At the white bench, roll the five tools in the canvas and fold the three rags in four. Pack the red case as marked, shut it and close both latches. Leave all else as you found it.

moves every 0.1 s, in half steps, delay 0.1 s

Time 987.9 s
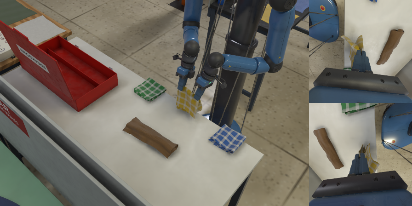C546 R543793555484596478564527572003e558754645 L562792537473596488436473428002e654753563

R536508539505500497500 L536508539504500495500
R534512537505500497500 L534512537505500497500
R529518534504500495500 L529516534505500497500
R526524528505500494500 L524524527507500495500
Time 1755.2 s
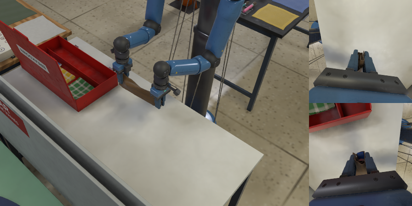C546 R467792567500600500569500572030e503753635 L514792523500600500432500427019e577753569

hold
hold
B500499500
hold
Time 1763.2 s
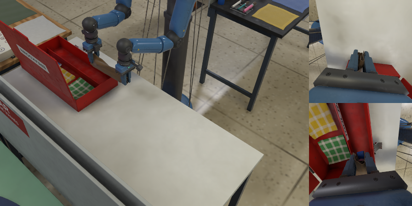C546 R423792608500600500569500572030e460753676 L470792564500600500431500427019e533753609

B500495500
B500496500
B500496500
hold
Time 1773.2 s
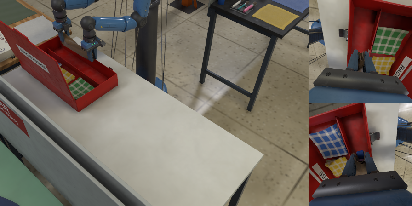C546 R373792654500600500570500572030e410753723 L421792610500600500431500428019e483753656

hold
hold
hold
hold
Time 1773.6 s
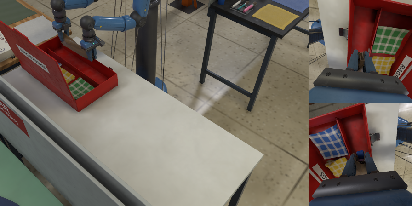C546 R373792655500600500570500572030e410753723 L420792610500600500431500428019e483753656

hold
R500502500 L502502501
R501510498 L503510500
R502516497 L504518498
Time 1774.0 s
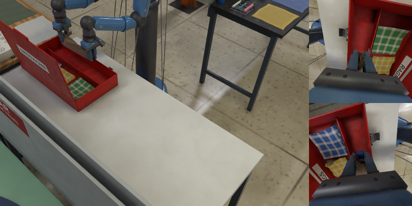C546 R373792655500600500570500572030e410753723 L420792610500600500431500428019e483753656

R504522495500498500500 L507522498500500500500
R502522494 L507522498500498500500
R501522496 L506522499
R501522496 L503522500
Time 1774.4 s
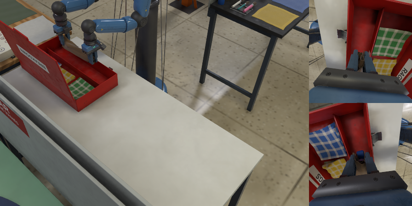C546 R373798653500600500569500573030e410753723 L421797610500600500432500427019e484754656

R502522497499498502500 L503522500
R501520498 L503522500
R502522501 L502524501
R502522501 L502522501
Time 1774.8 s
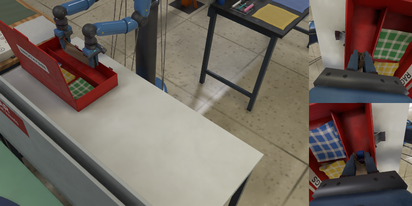C546 R373803653499600500568500573030e411753723 L422803609500600500432500427019e485754657

R502522501 L502522501
R500522500 L502522501
R502522501 L502524501
R502522501 L502524501
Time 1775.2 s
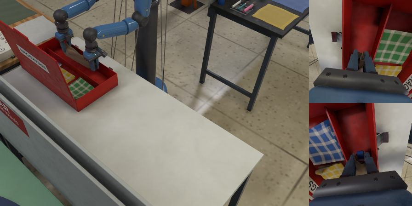C546 R374809653499600500568500573030e411753724 L422809609500600500432500427019e486754657

R502522501 L502522501
R500522500 L500522503
R500522500 L499522502
R498522499 L498522499
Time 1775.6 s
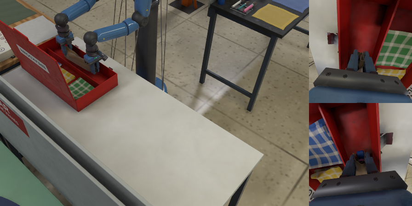C546 R374815653499600500568500573030e411753724 L422815609500600500432500427019e486754657

R495520496 L495520496
R495518493 L495518493
R495516493 L495518493
R497514495 L497516498
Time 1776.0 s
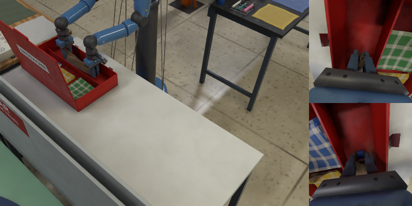C546 R373821652499600500568500573030e410753722 L421821608500600500432500427019e484754656

R497510498 L497510498
R498504499 L500506500
L502504501500500500500
hold
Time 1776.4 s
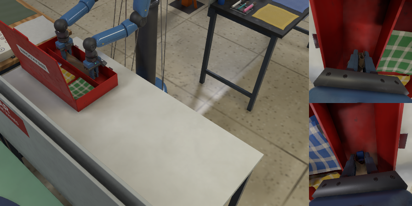C546 R372823651500600500568501573030e409753721 L420823608500600500432500427019e483753655

hold
hold
R502500501
R503500502501502498509 L500502503500500500510
R502500504 L500502503500500500504
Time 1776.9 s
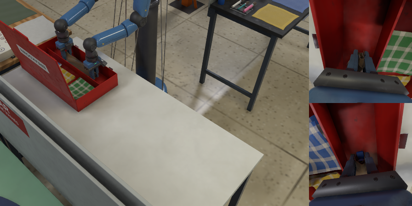C546 R372823651500600500568501573030e409753721 L420823608500600500432500427019e483753655

R502502504500502500514 L500500503500500500515
R502502504 L500500503
L500500503
R500500503501500498500
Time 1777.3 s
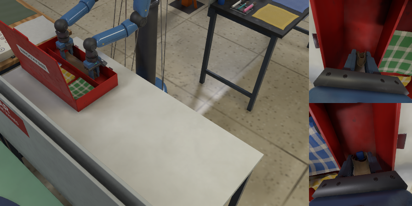C546 R372824652500600500569500573044e410753722 L420824608500600500432500427029e484753656

L502498501
hold
hold
hold
hold
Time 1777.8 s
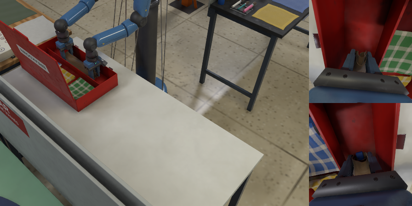C546 R372824652501600500569499573044e410753722 L421824608500600500432500427034e484753656

R496498505 L504498498498500499503
R493494509500500503504 L509496492498500499504
R489492514 L514494488
R488492516 L517492485
R485492516 L517492485
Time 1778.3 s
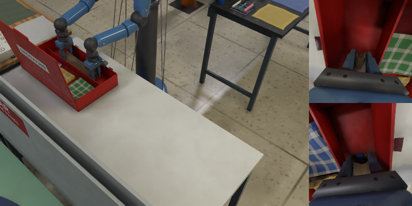C546 R371823654499600500569500573044e410753723 L422823607500600500432500427038e484754656

R483492518 L517492485
R485492516 L517492485
R483492515 L517492485
R487494513 L514494488
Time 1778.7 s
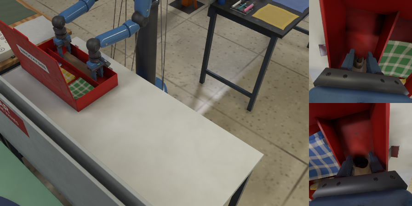C546 R367821658500600500569500573048e410753725 L426821603500600500432500427038e486754656

R493496509 L509496492
R496498505 L505496497
hold
L500500500
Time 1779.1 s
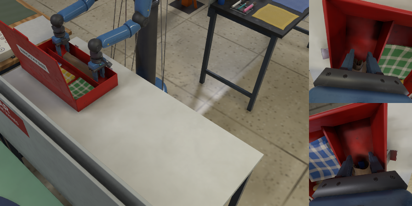C546 R365820659499600500569500573048e410754726 L428820602500600500432500427038e487754656

hold
hold
hold
hold
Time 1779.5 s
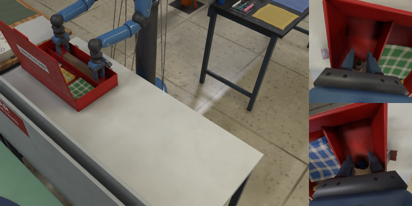C546 R365820659499600500569500573048e410754726 L428820602501600500432500427038e487754656

R500478500 L500478500
R500456500498498499496 L500456500
R500438500 L502440501
R502428501500498500493 L500430503500498503500
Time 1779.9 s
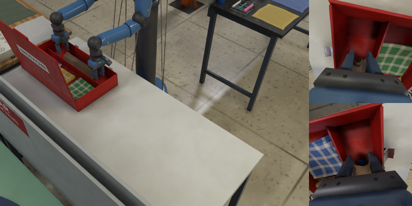C546 R365815659500600500568500573048e410754726 L428816601500600499432500427038e487754656

R503428502499498502500 L496424502499498504500
R507436508496500502500 L492424501498500506503
R516454515493500505500 L482424501494502513500
R521468522491500508497 L474424500491502521505
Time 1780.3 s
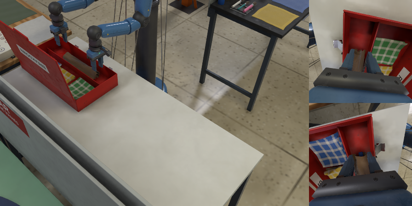C546 R366800660499600498567502574041e411754727 L427799602497600498433497426038e487754656

R526474526491500508500 L472424500491502524500
R526474526491500508500 L470424502490502525500
R523476523490500510500 L472430500490502522500
R521480519491500508500 L474436500491502521500
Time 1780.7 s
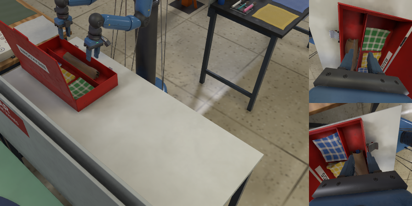C546 R371793665492599491567512573038e417755736 L421782602479597491434479428043e488754657

R518484517495500506500 L478446498492502517500
R513486513496500505497 L483460499494500513503
R508492506496500502500 L490478500497500507500
hold
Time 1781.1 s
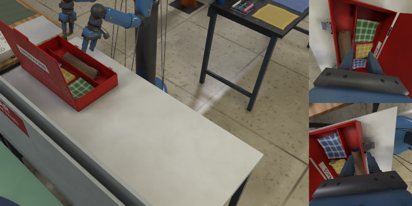C546 R375789669487598486566519572038e422755744 L416770602467593485437466430043e488754657

hold
hold
hold
hold
hold
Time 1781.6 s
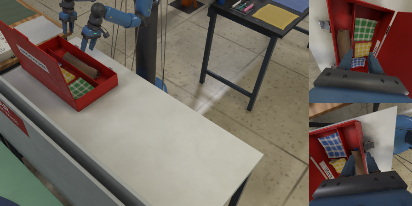C546 R375789669487598485566520572035e422755744 L416769602466593485437465431046e488754657

R503504502498508499500 L491488498500500503500
R506506505497516498503 L481474492499500504500
R508508506495522496500 L470462489496502505500
R508510506495528496504 L464454487495502506500
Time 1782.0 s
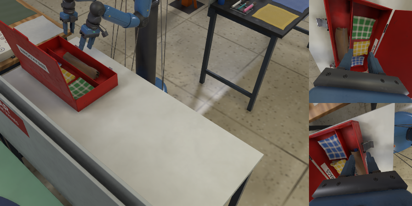C546 R376790670487598484572520566035e423755745 L413765601464592484437464431046e486754655

R509510507494530495500 L464452487497502507500
R510512510494530495500 L464454487497502507500
R508512509494530495500 L463454488495502509500
R509510507494530495503 L463452488495500509503
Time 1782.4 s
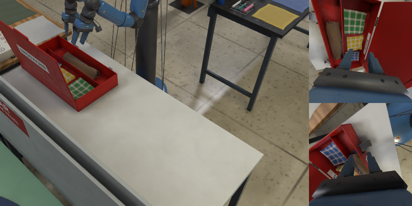C546 R378793672486598483586520547039e425755749 L405755598459589482438458433046e479751650

R511510509494530495500 L464452487497500507500
R509510507494530495500 L464452487497502507500
R509510507494530495500 L464454487497502507500
R509512507494530495503 L464454487497502507500
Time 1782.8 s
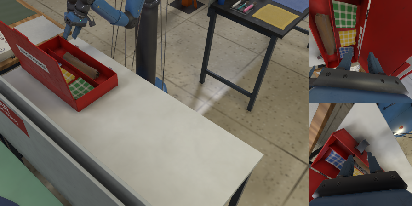C546 R380795673486597481595518524042e426754753 L397744595453586480440452435049e471748644

R509512507494530495500 L464452487497502507500
R511510509495528496500 L464452487497502507500
R511510509495528496500 L464452487495502509500
R509510507494530495503 L462454487497500507500
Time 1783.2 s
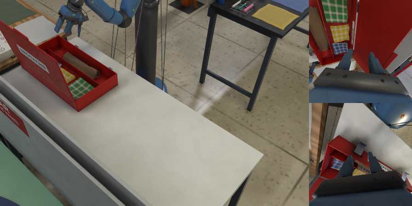C546 R383798675485597481599516501045e428754756 L389734592448583478442447437049e463744639

R508512509494530495500 L460460483499500504503
R508512509494530495500 L458468482500502503500
R509510507494530495500 L453480478503502500500
R509510507493530497503 L452486474507502498500
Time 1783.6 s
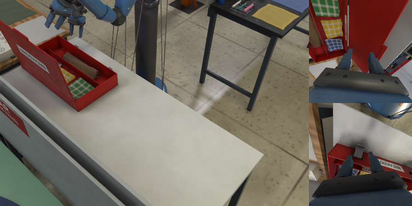C546 R385800677484597479597511477048e429753760 L379726588445581479443445438049e456738634

R509510507494530495500 L452488474507500498500
R509510507494528495500 L452488474507500498500
R511510509494528495500 L452488474508502496500
R511510509494530495500 L452488474505502497500
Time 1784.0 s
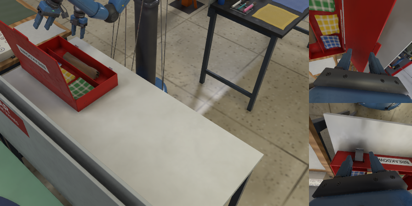C546 R387803679482596479589507455051e430752763 L368724582447584484441451436052e448729628

R509510507494528495500 L455488477505500497500
R507510508495524496503 L459488480507500498503
R505508507497520498500 L465490483504502498500
R506506505497516498500 L476494486503502500500
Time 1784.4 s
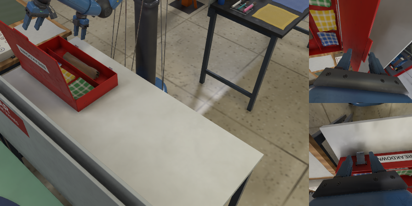C546 R388805680481596478578502438051e431751767 L358721577450586489440456434052e440719623

L488496493
hold
hold
hold
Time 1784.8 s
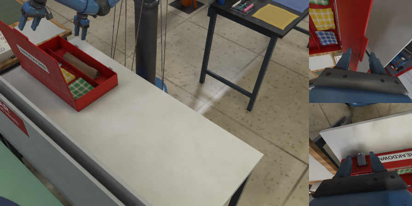C546 R389806681481596478575500434054e431750768 L356721575450586490439456434055e438715621

hold
R500500500500502500500
hold
hold
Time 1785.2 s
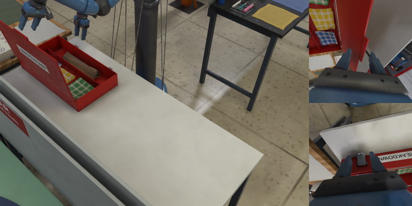C546 R389806681480596478574500433054e431750768 L356721575450586490439456434055e438715621

L494506498500500500497
L489514494501498498495
L485522493
L482526493498500499500
